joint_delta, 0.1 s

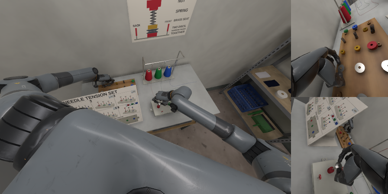R joints 32 37 -68 109 49 -49 -11, 420 40 98, 0 -1 -100, 16 99 -1, 8, tips 17 28 108, 25 61 109, 6 44 67, -13 42 59. L joints 8 72 -41 77 113 -24 -52, 462 512 21, 0 0 -100, -91 41 0, 13, tips 17 -26 108, 26 -66 109, 6 -44 74, -13 -40 67. Torso joints 856. Base. Head 22 62. Camera 110 24 742, 44 17 -88, 37 -93 0

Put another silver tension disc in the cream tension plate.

R499499499497498502499492t501502499i500497498m500500500r500500500 L500500500499500500500497t500500500i499505500m500500499r500500499 B500500500
